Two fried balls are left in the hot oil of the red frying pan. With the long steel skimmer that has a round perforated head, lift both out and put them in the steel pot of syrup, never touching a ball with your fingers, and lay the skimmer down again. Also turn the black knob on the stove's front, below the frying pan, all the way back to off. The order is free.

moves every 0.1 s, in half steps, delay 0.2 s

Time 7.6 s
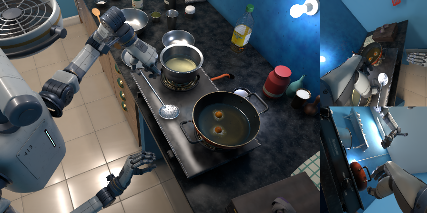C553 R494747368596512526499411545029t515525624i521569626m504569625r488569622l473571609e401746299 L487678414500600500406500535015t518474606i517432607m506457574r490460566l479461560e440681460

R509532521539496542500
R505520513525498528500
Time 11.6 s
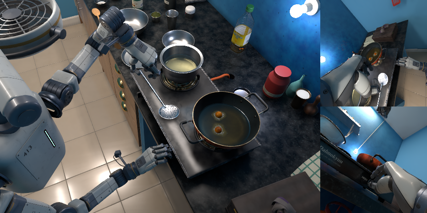C553 R508756383587533538529406515008t516539625i521566624m503558625r489552619l481538597e420738313 L487678414501600501406500535015t518474606i517432607m506457574r490460566l479461560e440681460

R507504503504500506500t496510496i500507502r500492497l501499497
R504504502510502508500t496513495r501492496l501499497e503498503
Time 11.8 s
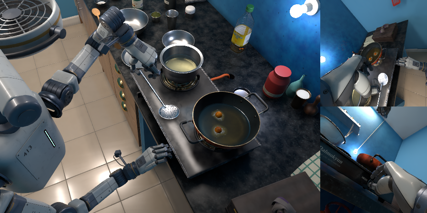C553 R508756383587533538529406514009t516538625i521565624m503557625r487551619l481537595e420738313 L487678414501600501406500535015t518474606i517432607m506457574r490460566l479461560e440681460

R504504500523502514500t497516494r502492495l501499497
R505502498537502522500t498519493l500499497
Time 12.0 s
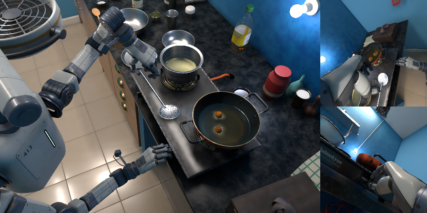C553 R508756383586533538531406512009t515538624i521565624m503557625r487551619l481537593e420738313 L487678414501600501406500535015t518474606i517432607m506457574r490460566l479461560e440681460

R506500496548504526500e501500507
R506500496554506531500e508494506
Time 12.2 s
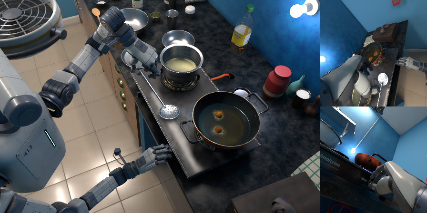C553 R508756383584533542537407500007t515539624i521564624m503559625r487552619l482536591e420738313 L487678414501600500406500535015t518474606i517432607m506457574r490460566l479461560e440681460

R508500497556504532500t497503499r501496498l501499496e510494502
R509500495558504533500t497504499r501493496
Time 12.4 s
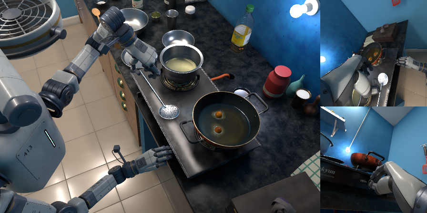C553 R508755383583533545543411486006t515540624i521563624m503559625r487553620l481536590e420738314 L487678414500600500406500535015t518474606i517432607m506457574r490460566l479461560e440681460

R509502495558504533500t497506498i500512502r502490495e498502504
R509504495558504533500t498510497i500513503r502489494l500499497e503496499
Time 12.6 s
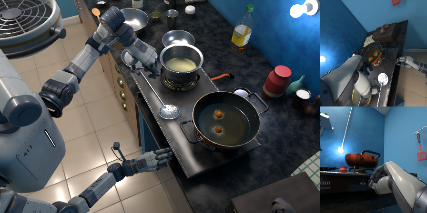C553 R508754382579532552554424464007t514538625i521561624m504559625r487555620l482535587e421738314 L487678414500600501406500535015t518474606i517432607m506457574r490460566l479461560e440681460

R507506494555502534500t499513495i500514503l500499497e499500497
R506506496557502534500t499516494e494502498
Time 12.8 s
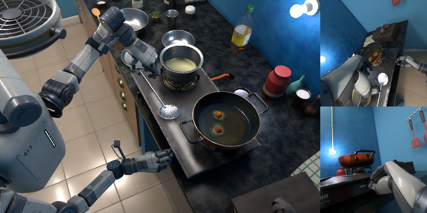C553 R508754382577530556559435453007t514538625i520560623m504559625r488555620l482535586e421738314 L487678414501600501406500535015t518474606i517432607m506457574r490460566l479461560e440681460

R506508496557502534500e500500494
R508508497557500534500e509494489
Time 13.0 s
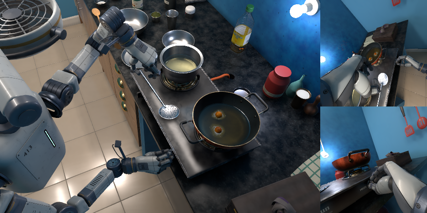C553 R509753381574525562566457439006t515539624i520559623m504559626r489555620l482534584e420738313 L487678414501600500406500535015t518474606i517432607m506457574r490460566l479461560e440681460

R508510497553500533500e510492487
R507512499550500531500t498503499r500494498e512490488
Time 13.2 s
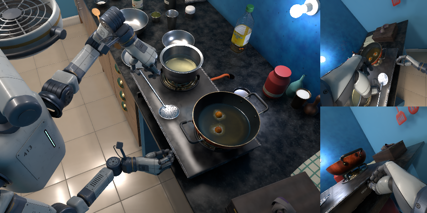C553 R509753380572520567570478432006t515539624i520559623m504559626r489555620l482534584e421738311 L487678414501600501406500535015t518474606i517432607m506457574r490460566l479461560e440681460

R506512502538498524500t498505498r500491497e511492489
R503510503524498516500t498509497i500509502
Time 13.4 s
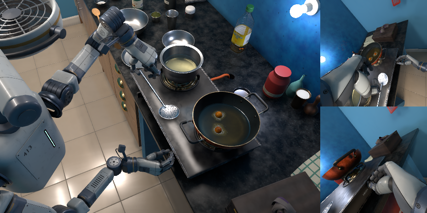C553 R510753379570515570571498429008t515538625i520563624m504559625r489555620l482534584e422737310 L487678414501600501406500535015t518474606i517432607m506457574r490460566l479461560e440681460

R501508507513498510500t499514496m500495499r500490496
Rt500520493i500506501r501489494
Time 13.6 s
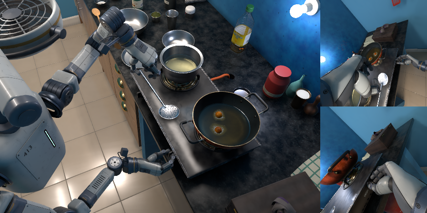C553 R510753379569513571571507430011t514535625i520564624m504558625r488556621l482534584e423736308 L487678414500600501406500535015t518474606i517432607m506457574r490460566l479461560e440681460

Rt501524491
Rt502526490m500495500
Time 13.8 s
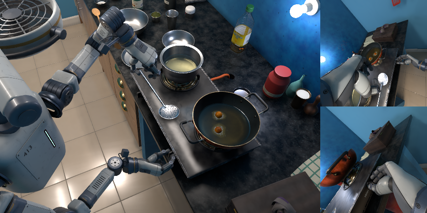C553 R510753379569513571570509429011t514535625i520564624m504557625r487556621l482534584e423736308 L487678414501600501406500535015t518474606i517432607m506457574r490460566l479461560e440681460

Rt499506498i500505501r501494498
R499508508501498503500t499502499i500502500m500498500r501497499 L507508503498498499500
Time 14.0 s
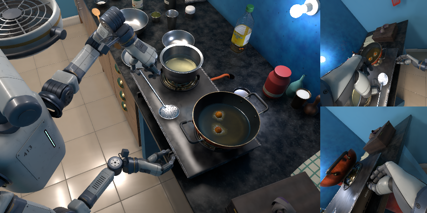C553 R510753379569513571570509429010t514536625i520565624m504558626r487556620l482534584e423736309 L487678414501600501406500535015t518474606i517432607m506457574r490460566l479461560e440681460

R497508507497496501500t500499500i500499500m500500499r500501500 L514516503496496498500
R494508508492496499500t500498500i500502500m500503500r500503500l499502501 L521536513493490497500
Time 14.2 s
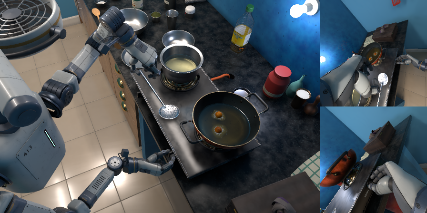C553 R510753379570513571570509429012t514534625i520565624m504557626r487556620l482534584e423736309 L487679414501600500406501534015t518474606i517432607m506457574r490460566l479461560e440681460

R492506508489498495500t500496500i500504501m500505500r499504500l498503502 L525556523489484495500
R490502504492498494500t500485499i500515501m500515500r499514500l495516516 L523574540486474497500
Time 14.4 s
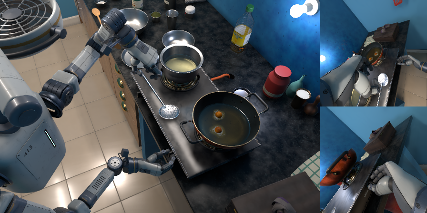C553 R510754379569514571571506430014t514534625i520566624m504559626r487557621l482534584e423736308 L489682415502600498405503531015t518474606i517432607m506457574r490460566l479461560e440685460

R485502500t501483499i500523500m500515499r500519501l494525522 L519586553487464499500e468604489
R475498487i501517500m501516499l494529520 L508592564488458502500e444592490
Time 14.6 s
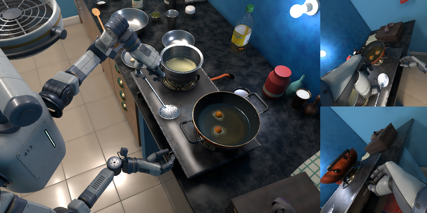C553 R509754379569515570571502429018t514532625i520568625m504562626r487560620l481536585e423736309 L491687418504600494403505525015t518474606i517432607m506457574r490460566l479461560e440690460

R462494478t501494500i501504500m500507500l497523511 L495594574492454503500e417572496
R448490463i501493500m500502500l498517504 L486592581495450502500e411562491
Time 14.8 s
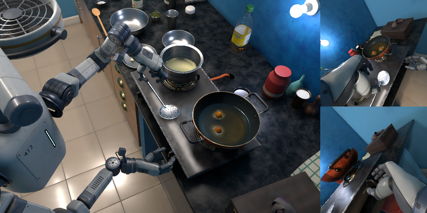C553 R506754378569515571571501430048t515518624i520586625m504575625r487575621l476558605e421737306 L493699426505599488400506507015t518474606i517432607m506457574r490460566l479461560e433706458

R439484453i500490500l498513501 L483590582497448503500e421558482
R436480445500500500500l498509500 L484588580496450505500
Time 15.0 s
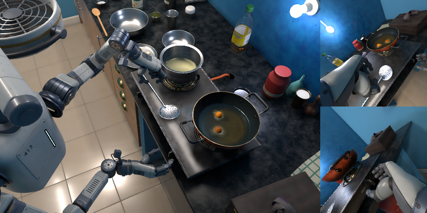C553 R501753375569515571571502430049t515516625i521584625m504578625r487577621l474570609e418739301 L492710434506599487401505488015t518474606i517432607m506457574r490460566l479461560e423713457

R438478446 L484588580496450505500
R452482459 L485578574497456503500
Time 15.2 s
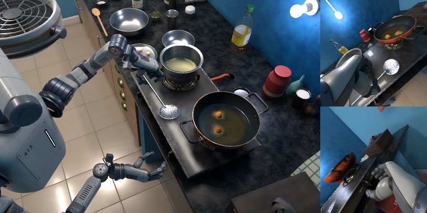C553 R494751369569516571571502430046t515517625i521578625m504577625r487577621l473577609e414740293 L490719443507599486405503470015t518474606i517432607m506457574r490460566l479461560e416719454

R469488474l500501500e483494467 L490566565497462501500
R486494488 L496546546499474502500
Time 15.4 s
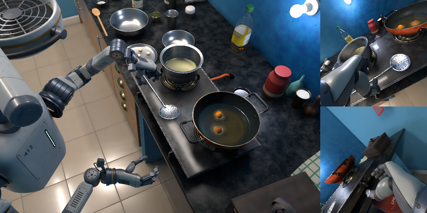C553 R489749364569516571571502430045t515517625i521577625m504577625r487577621l472579609e410740288 L488728451509599486411501454015t518474606i517432607m506457574r490460566l479461560e410724451

L499528528499484502500
L501512513500492500500
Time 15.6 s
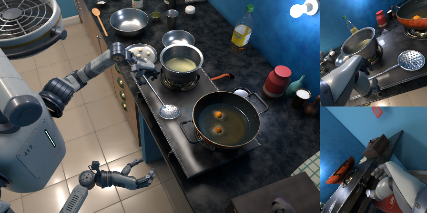C553 R487748363569516571571502430045t515517625i521577625m504577625r487577621l472579609e409739286 L488732456510598485416500446015t518474606i517432607m506457574r490460566l479461560e409725450

hold
L500500500
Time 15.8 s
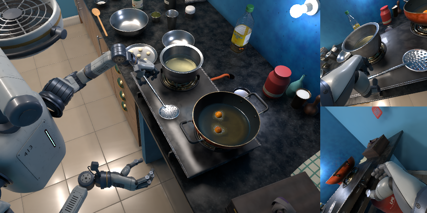C553 R487748362569516571571502430045t515517625i521577625m504577625r487577621l472579609e409739285 L488735459510598486419500441015t518474606i517432607m506457574r490460566l479461560e407726449

hold
hold
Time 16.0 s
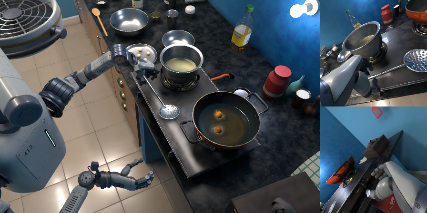C553 R487748362569516571571502430045t515517625i521577625m504577625r487577621l472579609e409739285 L488735459510598486419500441015t518474606i517432607m506457574r490460566l479461560e407726448

L502506501
L506516502
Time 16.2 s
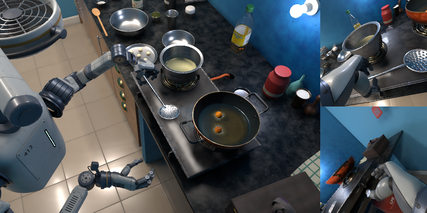C553 R487748362569516571571502430045t515517625i521577625m504577625r487577621l472579609e409739285 L488735459510598486419500441015t518474606i517432607m506457574r490460566l479461560e407726448

L510530502
L514544503
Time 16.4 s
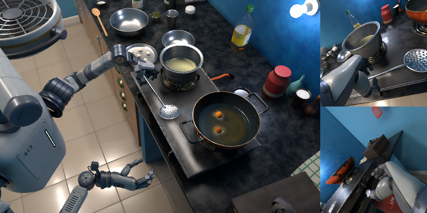C553 R487748362569515571571502430045t515517625i521577625m504577625r487577621l472579609e409739285 L488736459510598486419500441015t518474606i517432607m506457574r490460566l479461560e407727448

L513548505500498500500
L507542503
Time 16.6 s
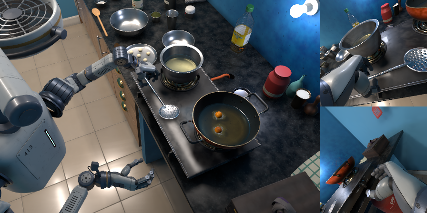C553 R487748362569516571571502430045t515517625i521577625m504577625r487577621l472579609e409739285 L490741459510598486419500441015t518474606i517432607m506457574r490460566l479461560e407728447

L504534502
L500530500
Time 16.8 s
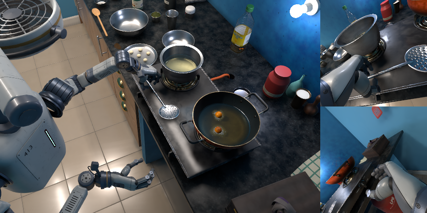C553 R487748362569516571571502430045t515517625i521577625m504577625r487577621l472579609e409739285 L491744460510598486419500441015t518474606i517432607m506457574r490460566l479461560e406729446

L500524500
L500514500
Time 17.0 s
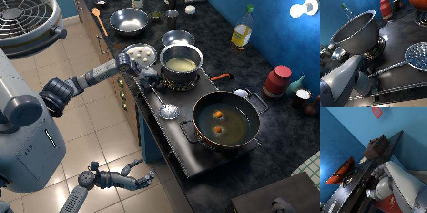C553 R487748362569515571571502430045t515517625i521577625m504577625r487577621l472579609e409739285 L491748460510598486419500441015t518474606i517432607m506457574r490460566l479461560e405730445

hold
Lt499500501
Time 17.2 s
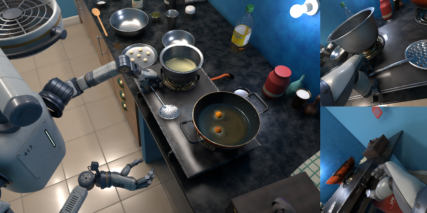C553 R487748362569515571571502430045t515517625i521577625m504577625r487577621l472579609e409739285 L491749460511598486419500441015t518474606i517433607m506457574r490460566l479461560e405731444

Li500500501
hold
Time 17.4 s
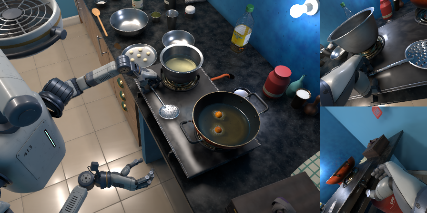C553 R487748362569515571571502430045t515517625i521577625m504577625r487577621l472579609e409739285 L491750460511598486419500441015t518474606i517433607m506457574r490460566l479461560e405731444

Lt500498501i500502501
L500506500t500495501i500504501
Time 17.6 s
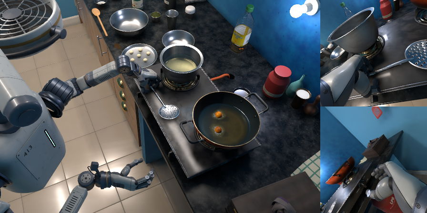C553 R487748362569515571571502430045t515517625i521577625m504577625r487577621l472579609e409739285 L491749460511598486419500441014t518474606i517433607m506457574r490460566l479461560e405731444

L500504500i500505500
L500502500i501505500
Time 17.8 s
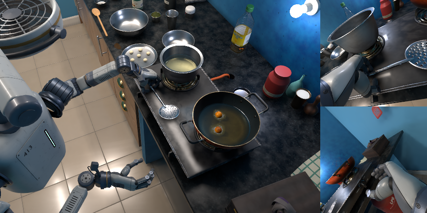C553 R487748362569515571571502430045t515517625i521577625m504577625r487577621l472579609e409739285 L491749460511598486420500441013t518473606i517433608m506457574r490460566l479461560e405731444

Lt500497500i501505500
Li501505500
